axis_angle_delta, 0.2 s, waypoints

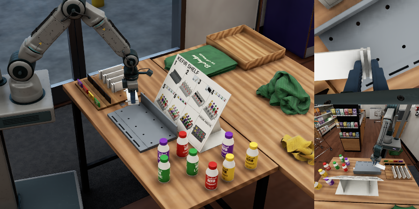R 544 -90 91, 1 -4 -100, -11 -99 4, 15. Base. Camera 175 -2008 1438, 20 79 -58, 97 -25 0

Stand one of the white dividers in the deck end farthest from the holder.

position: -0.8 -0.6 0.3; rotation: 0.06 -0.02 -1.00 8.0; gripper: 0.0
